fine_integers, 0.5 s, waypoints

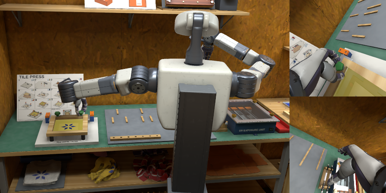R 612 -124 405, 0 0 -100, 100 0 0, 96, tips 15 -12 123, 21 106 124, 4 106 125, -13 107 122, -28 104 102. L 513 601 98, -1 1 -100, -94 35 1, 44, tips 16 -17 124, 24 -76 125, 6 -76 125, -10 -40 59, -21 -39 54. Base. Camera -1191 162 869, 93 3 -36, 4 -100 4
61227,-12435,40548,-22209,-22214,1,9600,1497,-1202,12307,2111,10564,12424,396,10632,12533,-1254,10668,12163,-2815,10435,10223,51268,60120,9796,17929,-25703,-187,4352,1561,-1741,12448,2367,-7631,12533,560,-7555,12524,-979,-4030,5937,-2145,-3895,5381,0,0,0

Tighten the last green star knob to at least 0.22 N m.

61162,-12488,40538,-22213,-22211,-3,9600,1492,-1200,12307,2112,10562,12425,393,10631,12533,-1256,10666,12164,-2816,10434,10224,51331,59903,9864,25151,-18747,-110,4237,1480,-1816,12451,2367,-7531,12533,642,-7535,12500,-981,-4048,6356,-2190,-4005,5840,-25,75,1
